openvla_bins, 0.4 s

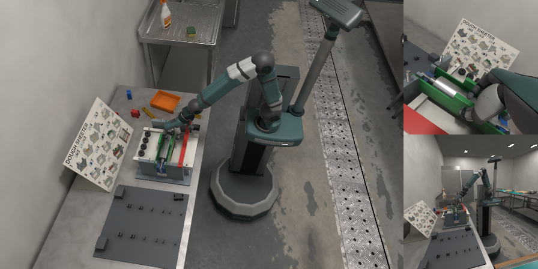R -154 25 1369, -6 77 63, -99 -12 6, 12, tips 15 28 124, 15 66 125, 6 44 74. Base. Camera 1305, 2 -59 -80

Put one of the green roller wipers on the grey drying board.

128 131 131 128 128 128 13 128 131 128 128 124 128 128 128 128 128 128 128
